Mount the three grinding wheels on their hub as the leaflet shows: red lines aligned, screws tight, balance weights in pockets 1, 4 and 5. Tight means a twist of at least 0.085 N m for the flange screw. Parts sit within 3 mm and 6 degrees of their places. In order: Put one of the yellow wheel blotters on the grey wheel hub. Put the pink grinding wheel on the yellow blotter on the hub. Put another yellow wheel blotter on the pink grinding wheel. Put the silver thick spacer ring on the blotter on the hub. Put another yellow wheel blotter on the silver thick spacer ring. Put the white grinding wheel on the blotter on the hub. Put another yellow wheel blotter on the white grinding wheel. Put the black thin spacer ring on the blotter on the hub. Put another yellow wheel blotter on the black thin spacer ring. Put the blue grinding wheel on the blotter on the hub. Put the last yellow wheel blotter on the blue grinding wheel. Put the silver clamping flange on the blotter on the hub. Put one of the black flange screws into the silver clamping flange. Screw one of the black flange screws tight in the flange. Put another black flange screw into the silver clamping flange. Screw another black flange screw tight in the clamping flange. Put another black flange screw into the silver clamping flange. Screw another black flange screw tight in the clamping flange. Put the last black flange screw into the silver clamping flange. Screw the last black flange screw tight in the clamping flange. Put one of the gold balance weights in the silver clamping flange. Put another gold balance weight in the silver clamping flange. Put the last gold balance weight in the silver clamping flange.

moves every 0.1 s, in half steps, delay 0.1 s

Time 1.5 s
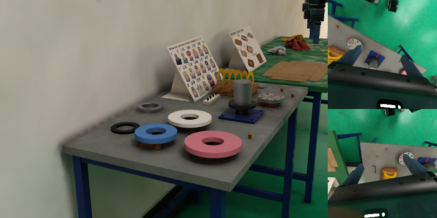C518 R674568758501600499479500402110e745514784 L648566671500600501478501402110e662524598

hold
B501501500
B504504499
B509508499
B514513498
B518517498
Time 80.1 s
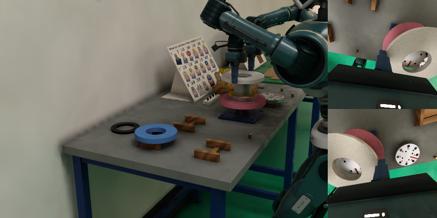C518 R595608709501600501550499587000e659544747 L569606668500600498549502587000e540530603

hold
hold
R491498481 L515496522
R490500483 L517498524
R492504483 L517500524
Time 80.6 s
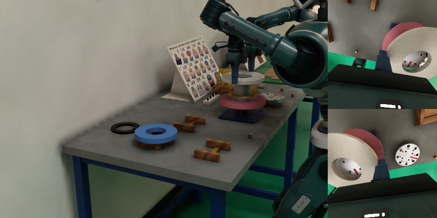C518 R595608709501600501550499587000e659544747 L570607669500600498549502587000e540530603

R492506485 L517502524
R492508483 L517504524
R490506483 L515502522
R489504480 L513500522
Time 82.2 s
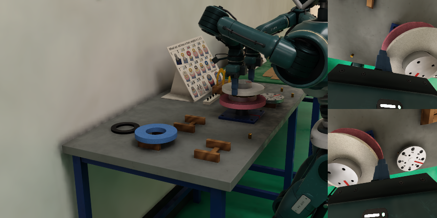C518 R595621710501600500550499587000e658549748 L570620669500600498549501587000e539536607

R491510481 L515508522
R491504481 L515502522
R488500482
hold
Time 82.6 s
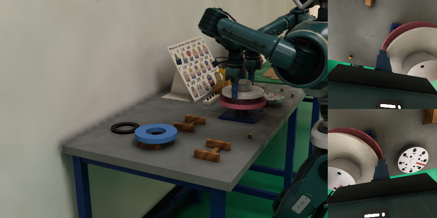C518 R595624710501600500550499587000e657550748 L570623669500600499549501587000e539538608

hold
R492498485 L512496518
R495498491 L510494513
R500494500 L505492505
R505486511495496505500 L501484496
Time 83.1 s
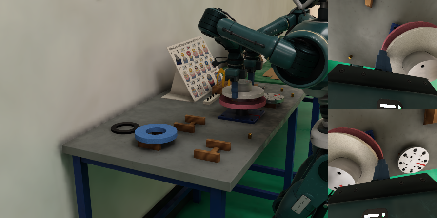C518 R595624710500600499549501587000e658551749 L570623669501600500549500587000e539538607

R504468527497488504500 L495466489
R502454543498478502500 L492452485
R496456560500464500500e531490496 L490452485
R490466575500452500500 L490458485500500500500e501472474
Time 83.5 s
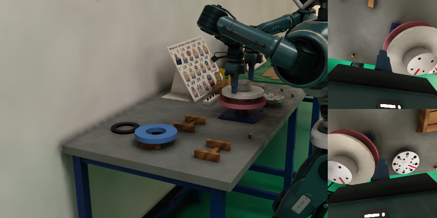C518 R596617716498600497539503592000e664551748 L569615667502600503549497587000e538535602

R486476587502444500500 L490466483
R485484593502438500520 L491472481498500502500
R485490595504436501500 L489474480
R485492593504436501500 L489474478
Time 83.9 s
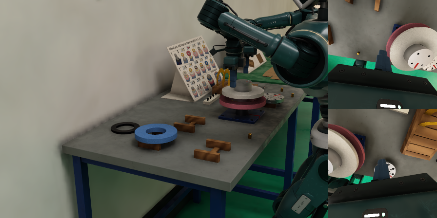C518 R593612735499600497499503600002e667550748 L567608663501600502549498587000e537530597

R485496593504436501500 L489476478498500500500
R484498593502436500500 L489476476
R483500595502436500500 L489476478498500502500
R484500593504436501500 L489476478
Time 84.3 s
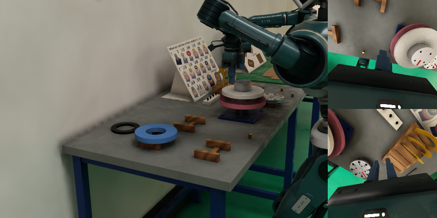C518 R589611754500600498455502589020e665551748 L565603658501600501549498587000e537528591

R486502589504440501500 L492482483
R487506581504444501500 L493488489498500500500
R487516567504452501500e468502500 L497494496
R489522553502462500500e470498498
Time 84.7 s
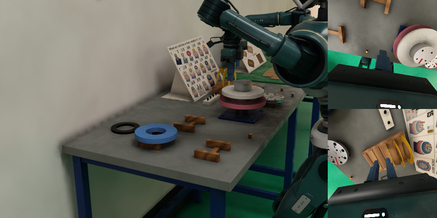C518 R586612772500600499422501563020e658552749 L563600655500600500549500587000e537526587

R493520537502476500500e478502499
R497516524502486500500
hold
hold
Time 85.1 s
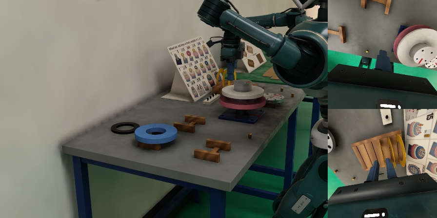C518 R585617779500600500413500550020e653553749 L563599655500600500549500587000e537526587

hold
R500500500
R500502500500498500500
R500506502
R501510504
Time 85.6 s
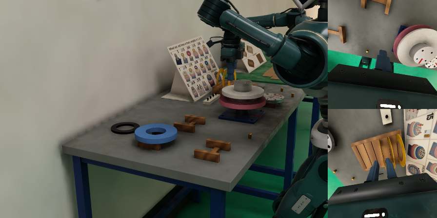C518 R585617779500600500413500549020e653553749 L563600655500600500549500587000e537526587

R503520506
R505526509
R505524509
R503516506
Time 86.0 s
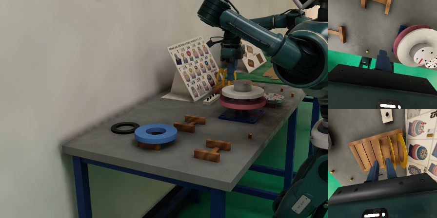C518 R585620780500600500413500549020e653554749 L563600655500600500549500587000e537526587

R502508502
hold
hold
R500500500500500500480
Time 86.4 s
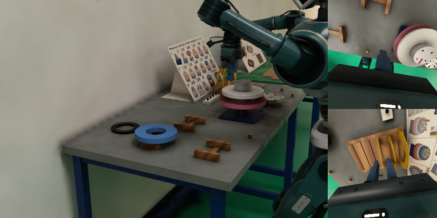C518 R586623781500600500413500549020e653555749 L563600655500600500549500587000e537526587

hold
hold
hold
hold
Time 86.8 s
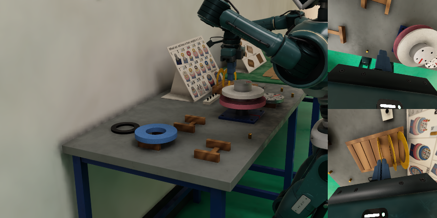C518 R586623781500600500413500549001e653555749 L563600655500600500549500587000e537526587

hold
R500488500
R500472500
R500452500
R501436496498502500500
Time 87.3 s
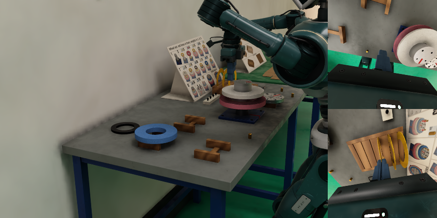C518 R586620781500600500413500549000e653554749 L563600655500600500549500587000e537526587

R502428482492508499500
R503426462482516498500
R505432436466530495500
R508440412452540494500
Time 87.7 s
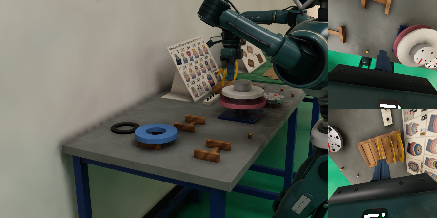C518 R586606777501600494416504554000e654550748 L563600655500600500549500587000e537526587

R509448400446546493500e516494500
R508452394444548493500e530500500
R506458392443550492500e540510501
R507466390441550492500e554520501
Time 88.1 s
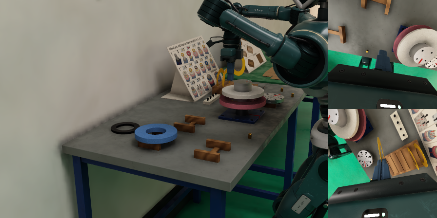C518 R588594758498592460437530571000e657549748 L563599655500600500549500587000e537526587

R507476390443550492500
R505486390443550492500
R502500393441550492500
R502512397440550494500
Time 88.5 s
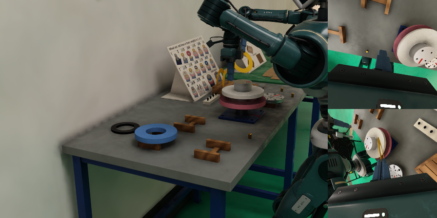C518 R589589735483570430466562571000e670554748 L563599655500600500549500587000e537526587

R501526403442550494500
R500534407443552492500
R500544413443552492500
R501550419444550495500
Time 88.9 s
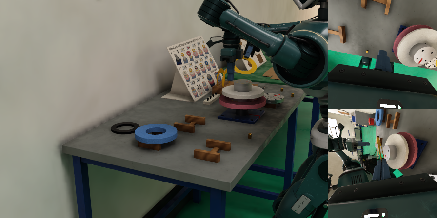C518 R590593714458540418492588547000e686563745 L563600655500600500549500587000e537526587

R501554430450544495500
R499552445458536494500
R501544466474524495500
R502534484488512496500
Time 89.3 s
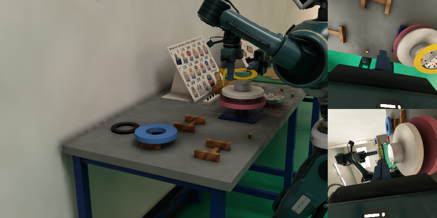C518 R590603699435514426505599513000e695566741 L563599655500600500549500587000e537526587

R501518494
hold
R500502500
hold
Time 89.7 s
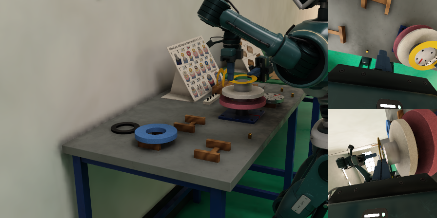C518 R590607697431511429507599508000e695567741 L563600655500600500549500587000e537526587

hold
R500502500
R498504498
R498508498
R498510498
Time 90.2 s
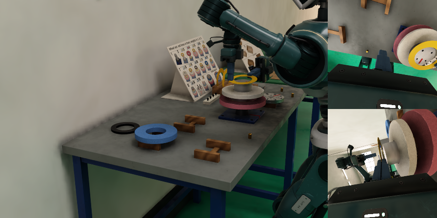C518 R590607697431511429507599508000e695567741 L563600655500600500549500587000e537526587

R500508500
R502504502
R502504502498500502500
R502504502
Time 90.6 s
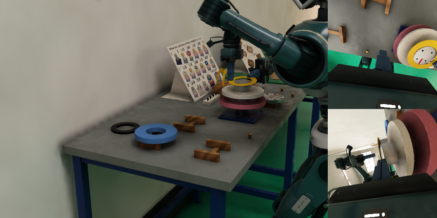C518 R590609697431511429508599508000e694567741 L563600655500600500549500587000e537526587

R502506500496500503500
R500508500495502505500
R500510500493500507500
R500510500493500507500
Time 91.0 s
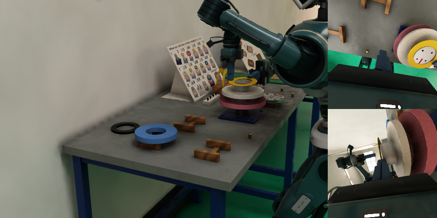C518 R590610697430507429505600505000e692567742 L563600655500600500549500587000e537526587

R500510500495500505500
R500508500495500505500
hold
hold
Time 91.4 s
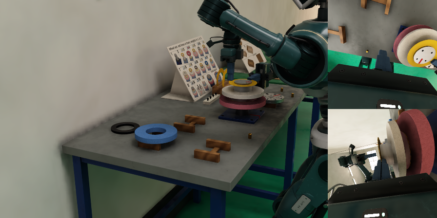C518 R590612697430501428500600501000e689568743 L563600655500600500549500587000e537526587

hold
R500504500
R500508500
R500510500
R500510500
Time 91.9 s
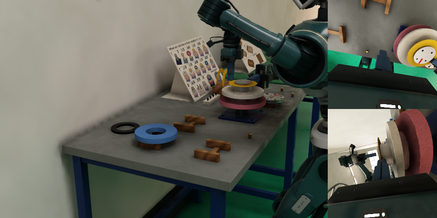C518 R590613697430500428500600500000e688568744 L563600655500600500549500587000e537526587

hold
hold
hold
R498500500502500498510 L482506500502500502500
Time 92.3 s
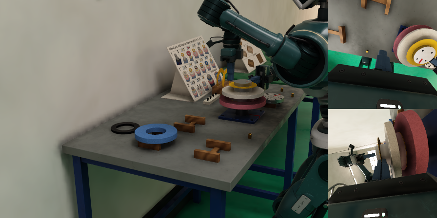C518 R590614697430500428500600500000e688568744 L563600655500600500549500587000e537526587

R498500500505500495508 L460514497503500504500
R500502500512500489500 L428526494505500509500
R500502498516500484500 L406532495506500513500
R500504498521500479500 L392536496508500515500
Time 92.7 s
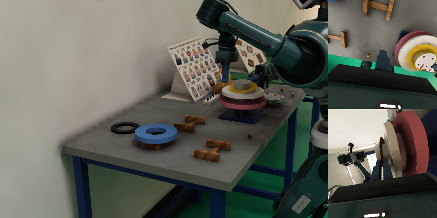C518 R590615697430506428504600504007e689568744 L555602655497600502549500587000e535528584

R500508500526500475500 L390538493510500515500
R500508500526500473500 L390538493510500515500e488524472
R500506502526500473500 L390538493508500515500
R507506509523502477500 L390536495508500515500
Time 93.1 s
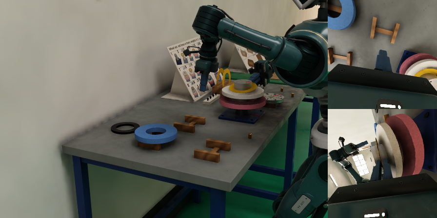C518 R590616697434529431520596521007e694567741 L532610653486599508549499587000e532534577

R514502518519500480500 L390536495508500515540
R521496525519498480500 L392538494510500515540
R524490531523496479500 L392538494510500515540
R523484535534492474500 L390536493508500515500e490530497
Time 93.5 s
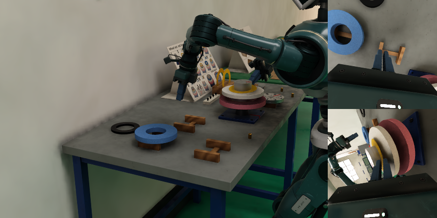C518 R592616700440549437534587536007e697566739 L509618652476596514549500587010e529540574

R521476541543488467500 L390534495508500515500e492530503
R518472547547486462500 L389536497510500517500e491536505
R515472551550488460493 L392538496510500517500e491544507
R517470551550488460500 L390536495510500515500e492546513
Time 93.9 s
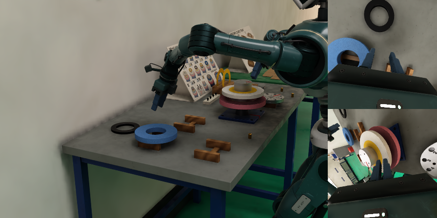C518 R597612709458576452547564561007e696565741 L486626651466592519549500587041e527548573

R519470551549486462500 L391534497510500515500e493548523
R519468551547486462500 L391534497510500515500
R518468547545486464500 L397536498508500515500
R513474536536488471500 L413538498506500513500
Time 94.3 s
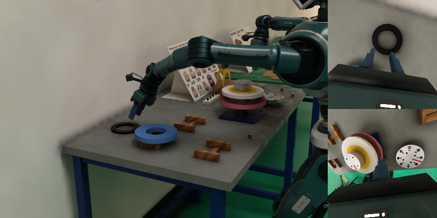C518 R601605720484597481552525582000e683560746 L463634649456586525549500587041e526558577

R509482523525492479500 L435538501507500509500
R504490513514496488500 L463532503505500507500
L487524504
L497512504
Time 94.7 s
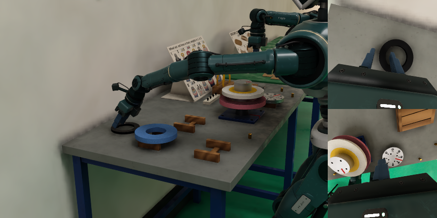C518 R602601726500600500549500587000e674557748 L449642648451582528549500587041e526570584

hold
hold
hold
hold
L502504502
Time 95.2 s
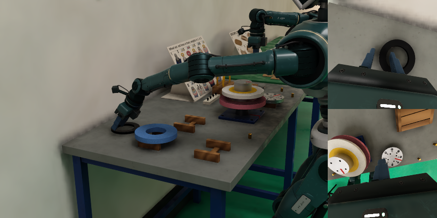C518 R603601726500600501549499587000e674557748 L448643648450582528549500587041e526571585

L501508504
L499510504
L499510504
L500512502
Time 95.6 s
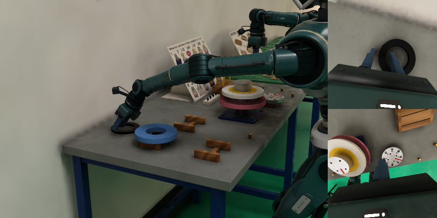C518 R603601726500600501549499587000e674557748 L448645649450582528549500587041e527572585

L500512502
L500512500
L502512500
L500510500
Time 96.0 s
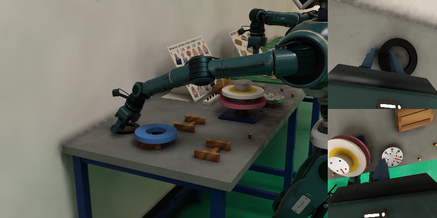C518 R603601726500600501549499587000e674557748 L448647649450582528549500587041e527574587

L500506502
hold
L500502500
L500502498500500500460
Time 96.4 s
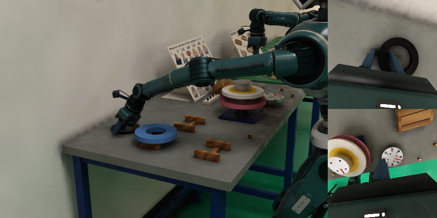C518 R603601726500600501549499587000e674557748 L448648650450582528549500587041e527575587

hold
hold
hold
hold
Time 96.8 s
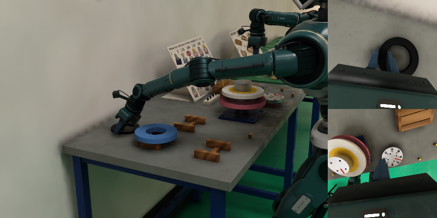C518 R603601726500600501549499587000e674557748 L448649649450582528549500587022e527575587

L500500500
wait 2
L504486503
L511472508
L530456518
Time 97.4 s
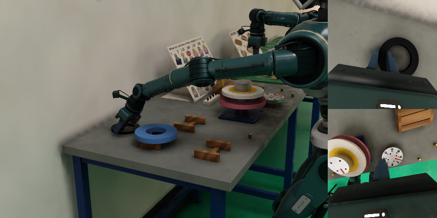C518 R602601726500600501549499587000e674557748 L449648650450582528549500587022e527574587

L551450529
L569454542
L584464550
L590472552e501466504
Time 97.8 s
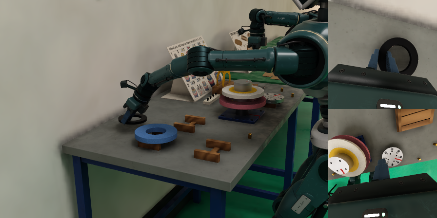C518 R603601726500600501549499587000e674557748 L458639655450582528549500587022e526564584

L590474552e502474512
L590480554e505480521
L591486557e508480529
L592494555
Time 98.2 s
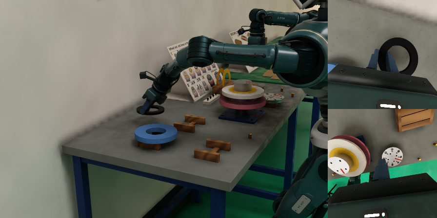C518 R602601726500600501549499587000e674556748 L477634666450582528549500587022e527557586

L590498552
L590506554
L589510556
L592516555e521506557
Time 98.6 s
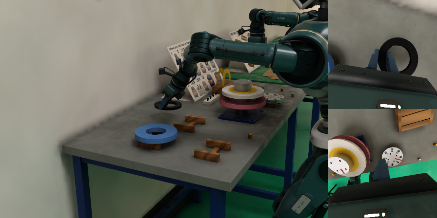C518 R602601726500600501549499587000e674556748 L496633678450582528549500587022e529555595

L592522553e524508560
L588526552e528514562
L580528549502500500500
L567532539
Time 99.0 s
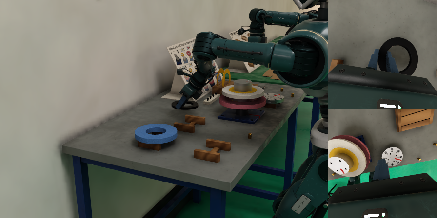C518 R603601726500600501549499587000e674556748 L515638689450582528549500587022e534558608

L549534529
L526530516
L511522506
L502510500
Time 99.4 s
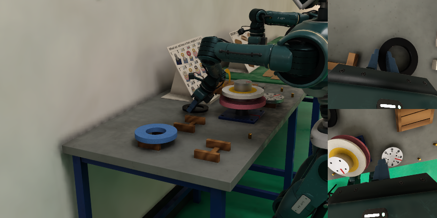C518 R603601726500600501549499587000e674556748 L525645696450582528549500587021e539563616

hold
hold
hold
L500502500
L500506500
